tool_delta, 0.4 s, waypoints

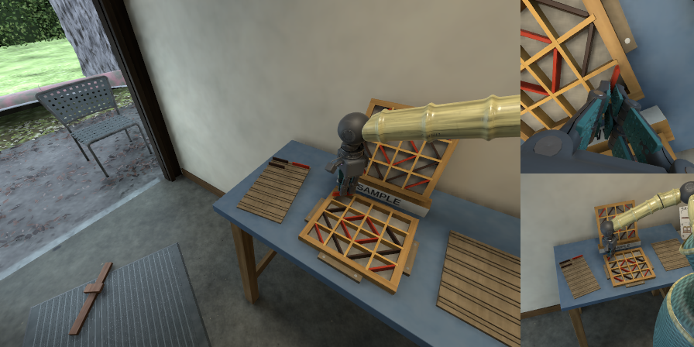R 268 543 557, 11 99 2, -11 -1 99, 5. Base. Camera 608, -3 64 77, 100 4 0

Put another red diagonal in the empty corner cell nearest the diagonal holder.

R498497503500500498495 B500500500
